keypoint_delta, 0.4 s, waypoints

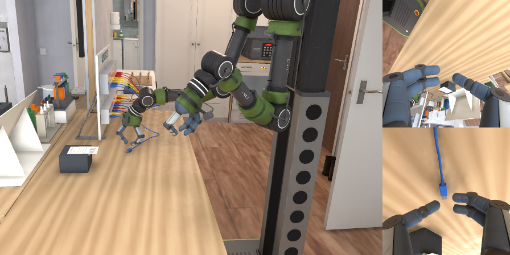R -257 591 1501, -4 97 -22, 94 -3 -33, 21, tips 0 -19 129, 12 19 130, -12 19 131. L -22 350 992, -25 94 24, -69 0 -72, 21, tips 0 19 129, 12 -19 130, -12 -18 131. Base. Camera 1429, 1 31 95, 100 -5 0

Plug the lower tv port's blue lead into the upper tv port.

R501540510496500501504500497t500499501i500500500m500500500 L500500500497500497503500503t500500500i500500500m500501500 B500500500
